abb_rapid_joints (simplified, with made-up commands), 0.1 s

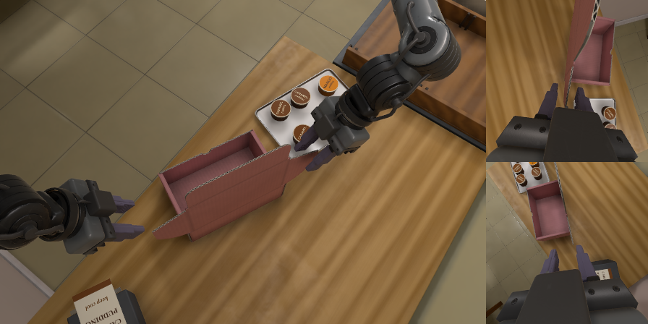R joints 35 47 -46 92 -72 -8 28, 458 -209 1062, 3 49 -87, 100 -6 0, 36. L joints 33 27 -39 70 -76 -20 8, 481 137 990, -3 -49 -87, -100 6 0, 36. Torso joints 757. Base. Camera 708 -153 1721, -34 22 -91, 49 87 2
T_ROB_R: MoveAbsJ [34.9,47.4,-46.4,92.0,-72.5,-8.4,27.9], v10, fine, tool0;
T_ROB_R: g_MoveTo 36.4;
T_ROB_L: MoveAbsJ [32.9,27.4,-39.5,69.9,-75.5,-20.3,8.3], v10, fine, tool0;
T_ROB_L: g_MoveTo 35.7;
Set_torso [757.1];
Set_base [0.0,0.0,0.0];

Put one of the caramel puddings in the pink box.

T_ROB_R: MoveAbsJ [35.0,47.2,-46.5,91.6,-72.3,-8.5,27.7], v20, fine, tool0;
T_ROB_L: MoveAbsJ [33.3,28.2,-40.0,70.7,-75.8,-19.6,9.2], v40, fine, tool0;
Set_base [0.0,0.2,0.0];
